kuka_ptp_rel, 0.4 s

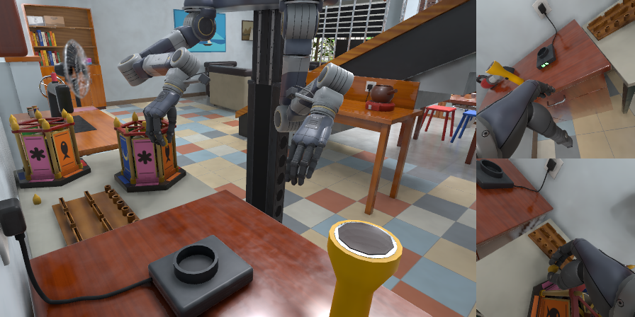R joints 19 59 -91 102 23 -89 80, 460 -1 921, 0 0 -100, 100 0 0, 13, tips 15 33 125, 24 60 125, 7 62 125, -10 42 60, -22 40 54. L joints 33 1 18 117 27 -92 -43, 350 380 893, 0 0 -100, -100 0 0, 96, tips 15 12 123, 21 -106 124, 4 -106 125, -13 -107 122, -28 -104 102. Torso joints 622. Base. Camera 969 647 1181, -74 -56 -37, -60 80 1

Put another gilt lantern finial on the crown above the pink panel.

R: PTP_REL {A1 14.38, A2 5.17, A3 4.26, A4 5.25, A5 8.59, A6 2.26, A7 -11.47}
R: GRIP(0.0)
L: PTP_REL {A1 -0.01, A2 -0.13, A3 -0.01, A4 -0.08, A5 0.03, A6 0.19, A7 -0.07}
SET_torso({t1 0.9})
